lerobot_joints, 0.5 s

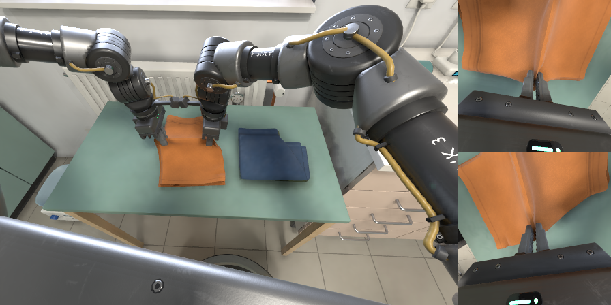R joints 101 -21 -116 64 -57 24 -100, 507 156 66, -2 15 -99, 98 19 0, 8. L joints 107 46 -120 114 -62 6 76, 481 301 66, 2 -12 -99, -98 -18 0, 7. Torso joints 576. Base. Camera 122 14 562, 57 11 -81, 19 -98 0
{"right_j1.pos": 101.2, "right_j2.pos": -21.1, "right_j3.pos": -115.9, "right_j4.pos": 64.0, "right_j5.pos": -57.4, "right_j6.pos": 23.7, "right_j7.pos": -99.8, "right_grip.pos": 7, "left_j1.pos": 107.2, "left_j2.pos": 46.1, "left_j3.pos": -120.1, "left_j4.pos": 114.0, "left_j5.pos": -62.4, "left_j6.pos": 5.5, "left_j7.pos": 76.4, "left_grip.pos": 6, "t1.pos": 576.4, "forward.pos": 0.0, "left.pos": 0.0, "turn_left.pos": 0.0}

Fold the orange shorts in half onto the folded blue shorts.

{"right_j1.pos": 105.5, "right_j2.pos": -20.2, "right_j3.pos": -113.5, "right_j4.pos": 65.3, "right_j5.pos": -59.5, "right_j6.pos": 26.6, "right_j7.pos": -99.3, "right_grip.pos": 6, "left_j1.pos": 112.7, "left_j2.pos": 46.1, "left_j3.pos": -119.8, "left_j4.pos": 115.2, "left_j5.pos": -64.9, "left_j6.pos": 10.2, "left_j7.pos": 78.0, "left_grip.pos": 5, "t1.pos": 576.4, "forward.pos": 0.0, "left.pos": 0.0, "turn_left.pos": 0.0}
